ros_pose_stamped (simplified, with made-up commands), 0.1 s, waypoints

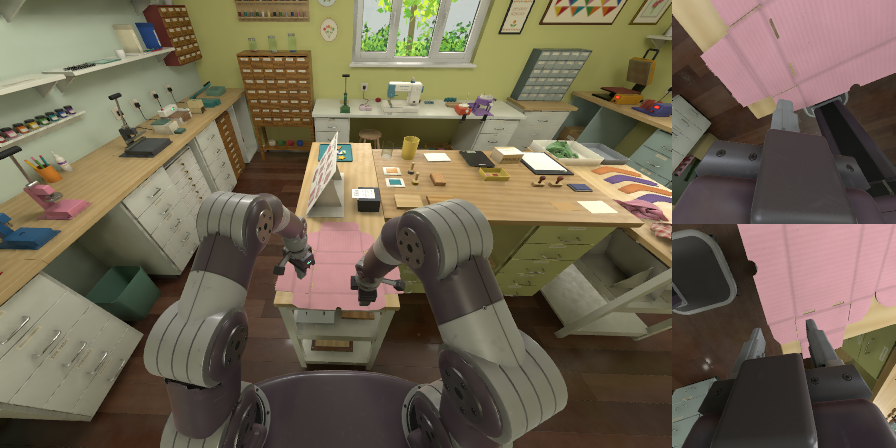R 392 -89 98, 23 -1 -97, 97 -2 23, 60. L 456 119 106, -1 0 -100, -63 -78 1, 0. Base. Camera 25 0 767, 72 0 -70, 0 -100 0
right_pose: {position: {x: 0.3924, y: -0.0887, z: 0.0981}, orientation: {x: 0.708, y: 0.696, z: 0.080, w: 0.085}}
right_gripper: {position: 0.0602}
left_pose: {position: {x: 0.4563, y: 0.1185, z: 0.1062}, orientation: {x: 0.944, y: -0.331, z: -0.005, w: 0.001}}
left_gripper: {position: 0.0000}
base: {forward: 0.0000, left: 0.0000, turn_left: 0.000}

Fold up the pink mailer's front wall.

right_pose: {position: {x: 0.3841, y: -0.0797, z: 0.0783}, orientation: {x: 0.705, y: 0.687, z: 0.120, w: 0.126}}
left_pose: {position: {x: 0.4938, y: 0.0752, z: 0.0853}, orientation: {x: 0.827, y: -0.562, z: -0.004, w: 0.003}}
left_gripper: {position: 0.0004}
base: {forward: 0.0003, left: 0.0003, turn_left: -0.001}
